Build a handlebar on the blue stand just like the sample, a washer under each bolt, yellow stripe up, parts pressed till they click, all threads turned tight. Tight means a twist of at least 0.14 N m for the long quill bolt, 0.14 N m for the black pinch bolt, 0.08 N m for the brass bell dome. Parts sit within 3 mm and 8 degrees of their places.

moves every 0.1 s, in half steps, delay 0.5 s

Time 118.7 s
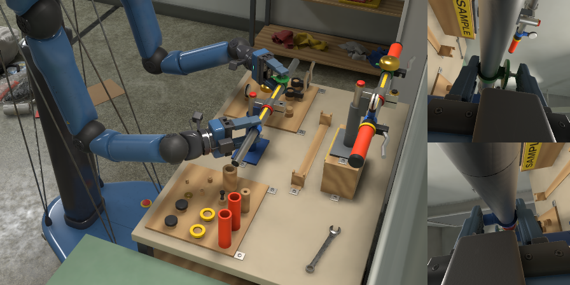C539 R527724542594500534501600499049e407747564 L548723594554500416499400500057e446749670

hold
hold
R504504514 L495498491
R498504500 L500498502
R497504496 L501498506
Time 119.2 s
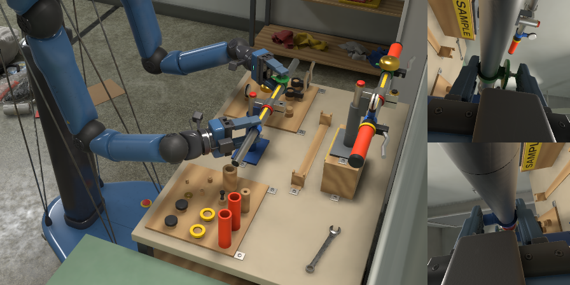C539 R527724542594500534501600499049e407747564 L548723594555500417499400500057e445749670

hold
L503498506
R495504497
R495504497498498502510 L503498506498500500510
R495504497498498502507 L501498506498500500507
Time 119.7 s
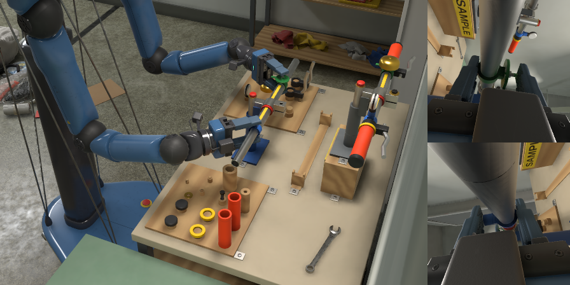C539 R527724542593499536501600500049e408747563 L548724594553500415500400500057e446749670

hold
hold
R497498496
R491498495 L495500507
R481498493 L488500518
R464500487 L478502533
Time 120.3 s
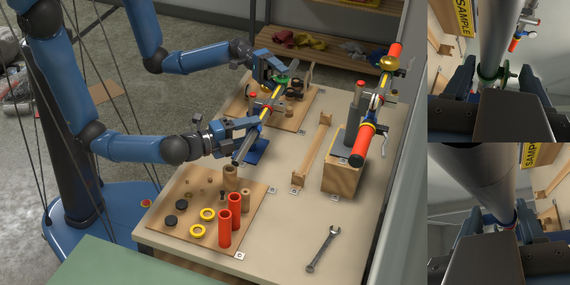C539 R527724542593499536501600500051e408747563 L549723594553500415500400500066e446749670

R451500485498500500491 L468506543
R452506503494496503500 L457524540
R461512528491490507500 L450548531500498502500
R476524562486484514500 L442572520503496504500
R490532590480478519500 L436586517504494501500
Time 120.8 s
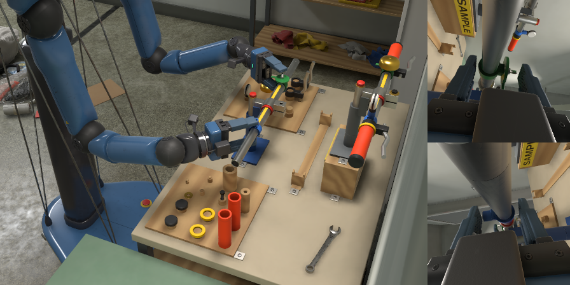C539 R523725540593500537500600499056e406747563 L547723597553499415500400501064e444749671

R497538609477476521500 L427590524506492501500
R500538617473474524500 L422582535508490501500
R507538618471474522500 L423562553508488499500
R514538615471478520500 L425540571507484495500
R524536612468480517500 L442510589507478493500
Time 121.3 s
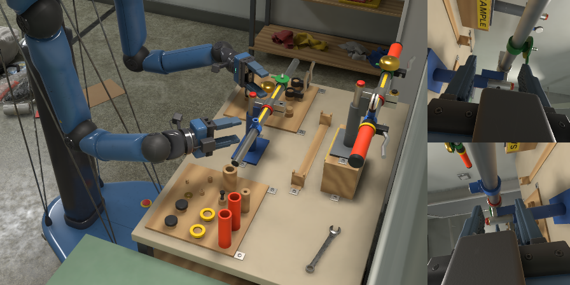C539 R513729549589512545492599490047e400749567 L533736606555501416501400499064e428751676

R530532601467484513500 L465488582503478494500
R521518560479492507500 L488488542501488496500
R506506517
hold
L500500498
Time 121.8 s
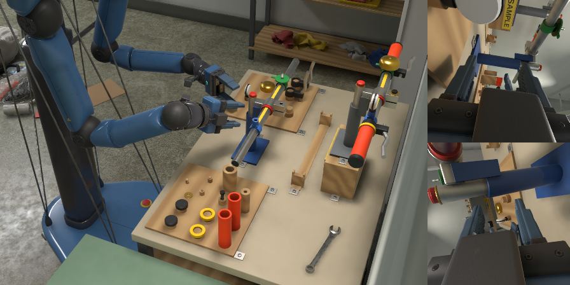C539 R516740581572542555478589461047e404749571 L512754621565506424500400492064e399745683

hold
hold
L503486495501502496500
L510468488504506487500
L523446479511510476500
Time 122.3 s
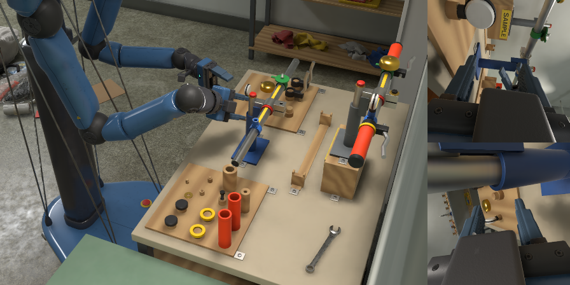C539 R519743592567552553476582448047e409748573 L510752630571505430498400491064e389741681

R502500502498498500500 L537428473517512465500
R508504513494498501500 L555430488525510460500
R518508528488498502500 L574440512531504459500
R536514552476496501500 L587454532535498463500
R550520570466496501500 L590470548536494469500
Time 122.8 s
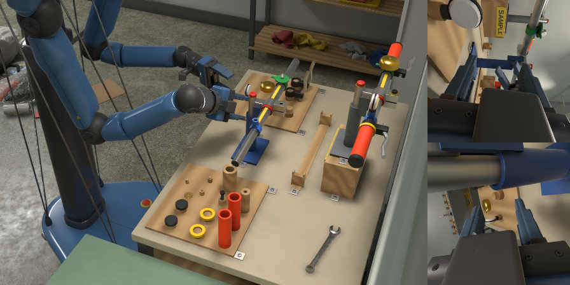C539 R519743591567552553476582449047e409748573 L511747628569502428491401488064e391742681

R560522580462496501500 L590482564533490475500
R564522582458496500500 L585490575532488481500
R564522582455498498500 L578494582530486486500
R562520580453500496500 L571496589529486488500
R560516578451498495500 L564496594527486492500
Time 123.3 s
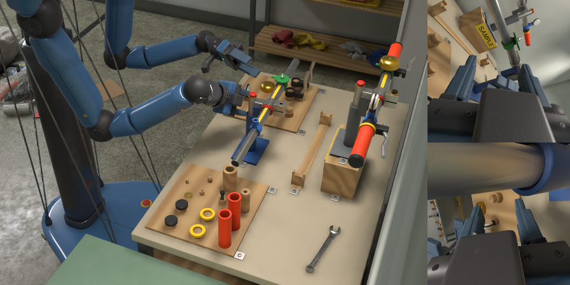C539 R525746600565560547477574437047e414746575 L530731629565499424456418464064e411749677

R558514579449496493500 L556496599525484494500
R551510576448494491500 L548498598523484495500
R542506569450494489500 L539496591520486497500
R527502549464494491500 L526496567514490498500
R514500530477494493500 L514498540510494499500
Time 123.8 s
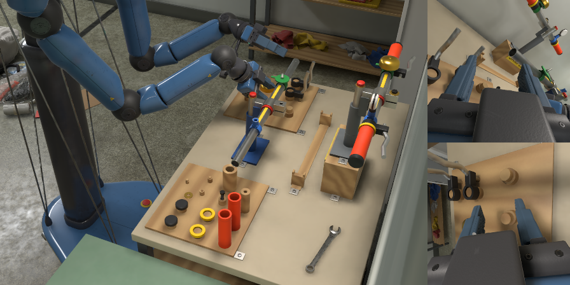C539 R543752622564574520479542411047e431738588 L553729652574508433450440437064e433751677

R506498511 L506498517
R502498502
hold
hold
R508510499
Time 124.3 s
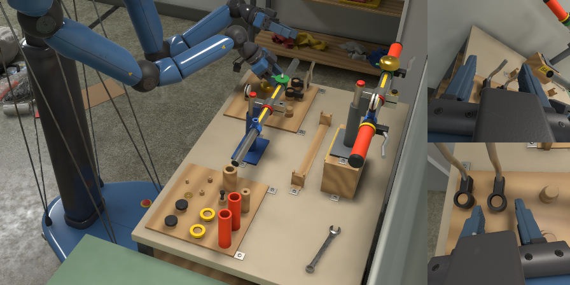C539 R555755640570571492486503401047e443725606 L564728675581517444456455422064e446749682

R518520496498502500500
R525526494
R529528494
R523522495
R512512496
